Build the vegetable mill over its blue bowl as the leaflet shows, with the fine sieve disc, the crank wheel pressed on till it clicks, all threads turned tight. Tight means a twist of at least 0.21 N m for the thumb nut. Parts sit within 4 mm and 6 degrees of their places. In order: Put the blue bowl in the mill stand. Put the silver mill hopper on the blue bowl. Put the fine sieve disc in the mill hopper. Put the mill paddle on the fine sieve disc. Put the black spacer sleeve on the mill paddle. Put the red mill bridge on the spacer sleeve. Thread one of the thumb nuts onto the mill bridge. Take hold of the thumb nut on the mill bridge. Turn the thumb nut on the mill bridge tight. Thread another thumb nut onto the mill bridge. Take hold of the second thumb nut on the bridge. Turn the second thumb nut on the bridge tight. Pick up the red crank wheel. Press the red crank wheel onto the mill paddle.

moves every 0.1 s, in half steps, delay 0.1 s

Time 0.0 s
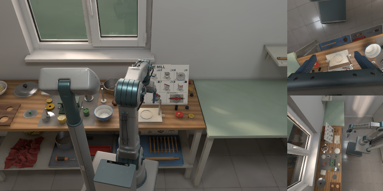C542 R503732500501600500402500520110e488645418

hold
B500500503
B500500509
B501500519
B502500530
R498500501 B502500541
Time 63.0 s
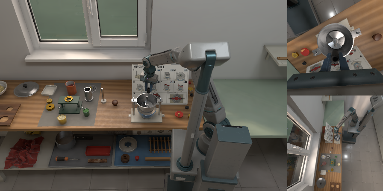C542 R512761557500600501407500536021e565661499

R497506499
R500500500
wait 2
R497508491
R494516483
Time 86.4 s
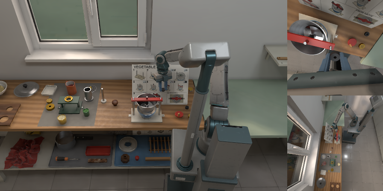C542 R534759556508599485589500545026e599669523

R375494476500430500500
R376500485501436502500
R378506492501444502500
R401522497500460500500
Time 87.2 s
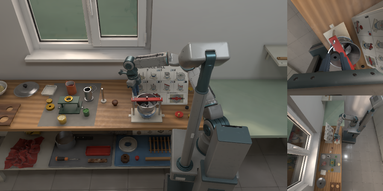C542 R492764551517598493538500592026e565689532

hold
hold
hold
R489504504
R477512508
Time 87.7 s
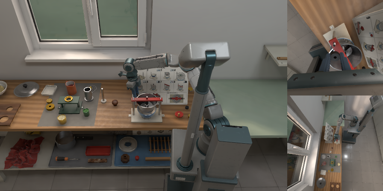C542 R492766551516598494539500592026e565689532

R474518509
R483520506
R492520503503498501500
R499520503
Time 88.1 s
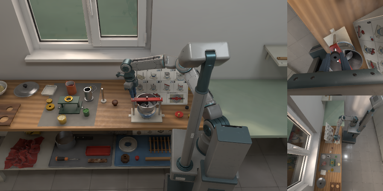C542 R488769552516598493539500592026e560693533

R501518502
R500516500
R500510500
hold
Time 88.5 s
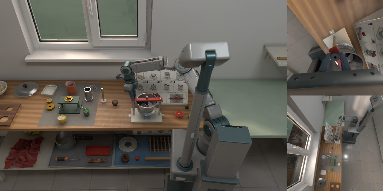C542 R487773553516599495538499592026e560695533

hold
R500502500500526500500
R500502500500556500500
R500502500500588500500
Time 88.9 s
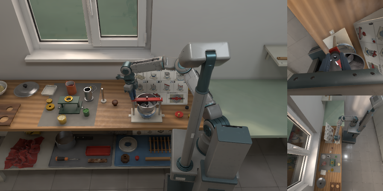C542 R487773553516599494543499590026e560695533

R499502498500608500500
R497502499500620500500
R498502501499622498500
R498502501499622498500
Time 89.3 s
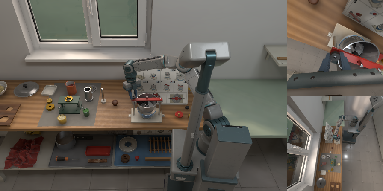C542 R487773552508599485591499541026e562692532

R498502501500622500500
R498502501499622498500
R498502501499622498500
R498502501499622498500
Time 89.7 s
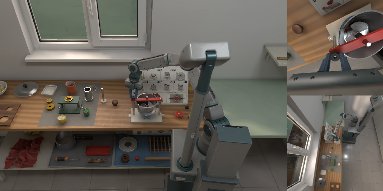C542 R487773552493599484591500458026e565684528

R499502503499622498500
R499502503499622498500
R499502503497622499500
R499502503497622499500
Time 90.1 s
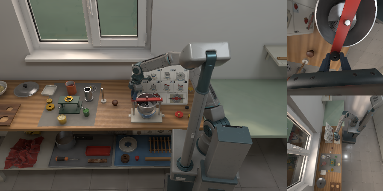C542 R487773553483598495528500404026e565674519

R499502503497622499500
R498502501497622499500
R500502500497622499500
R500502500497622499500
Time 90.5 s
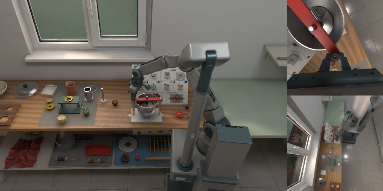C542 R487773553485598509446500416026e557669506

R500502500497622499500
R500502500498622501500
R500502500500622500500
R499502498500620500500
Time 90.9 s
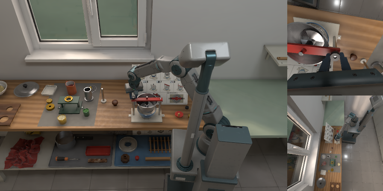C542 R487773553497598517401499486026e547669496

R499502498500620500500
R499502498500622500500
R499502498500622500500
R499502498500622500500
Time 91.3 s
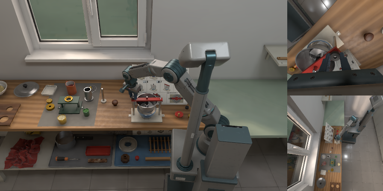C542 R488773553510598514424499565026e538675491

R499502496500622500500
R499502496498620501500
R497502497498618501500
R497502497499612498500
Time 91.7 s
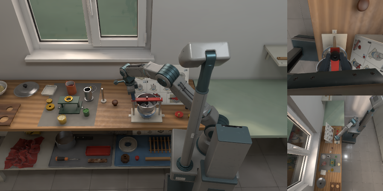C542 R488773553517599501499499600026e531681491

R497502497499600498500
R497502497500576500500
R497502499500554500500
R497502499500528500500
